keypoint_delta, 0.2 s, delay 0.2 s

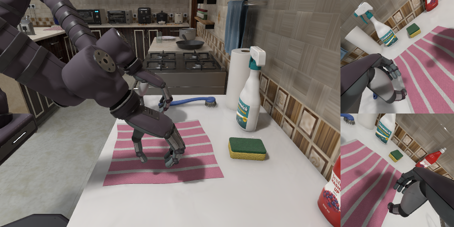R -38 333 401, 0 100 0, 99 0 10, 40, tips 15 14 140, 21 69 141, 4 70 141, -12 70 136, -27 73 121. L -62 333 652, 0 100 0, -100 0 -10, 40, tips 15 -15 140, 21 -69 141, 4 -69 141, -12 -70 136, -27 -73 121. Camera 1306, 0 47 88, 100 1 0

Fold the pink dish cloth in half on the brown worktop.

R517537501506500501497500500t500500500i500500500m500500500r500500500l500500500 L516538503496499497505500497t500500500i500500500m500500500r500500500l500500500
